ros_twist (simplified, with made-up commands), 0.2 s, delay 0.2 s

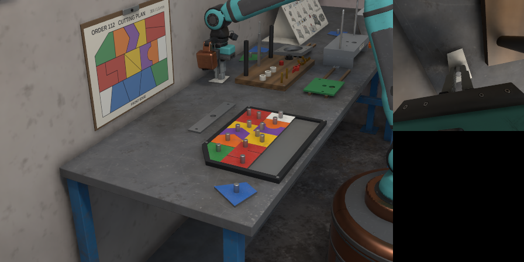R 766 -132 802, 0 0 -100, -98 18 0, 13. Base. Camera 187 1612 1465, 33 -84 -44, -94 -35 -4

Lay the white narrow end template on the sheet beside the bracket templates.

twist: {linear: {x: -0.039, y: 0.079, z: 0.113}, angular: {x: 0.00, y: 0.00, z: -0.25}}
gripper: {position: 0.000}
cmd_vel: {linear: {x: 0.000, y: 0.000}, angular: {z: 0.00}}
